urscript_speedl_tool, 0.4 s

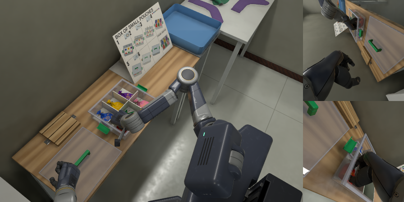R -53 1054 634, 23 94 26, -84 6 54, 11, tips 15 29 124, 15 66 125, 7 44 71, -10 40 64, -22 39 57. L -259 892 332, -72 57 39, -48 0 -88, 24, tips 15 -20 124, 15 -74 126, 6 -43 74, -10 -40 66, -21 -39 60. Base. Camera 1086, 7 79 60, 100 -9 0

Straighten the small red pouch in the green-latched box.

speedl(in_tool([-0.012, -0.001, -0.031, 0.00, 0.00, 0.00]), a=5) # right
rq_move(228) # right
set_thumb([0.000, -0.002, 0.000]) # right
set_index([0.000, 0.004, 0.002]) # right
set_middle([-0.001, 0.000, 0.004]) # right
set_ring([0.000, 0.000, 0.004]) # right
set_little([0.001, 0.000, 0.004]) # right
speedl(in_tool([0.000, 0.000, 0.000, 0.00, 0.00, 0.00]), a=5) # left
rq_move(191) # left
set_thumb([0.000, 0.000, 0.000]) # left
set_index([0.000, 0.000, 0.000]) # left
set_middle([0.000, 0.000, 0.000]) # left
set_ring([0.000, 0.000, 0.000]) # left
set_little([0.000, 0.000, 0.000]) # left
set_base([0.000, 0.000, 0.000])
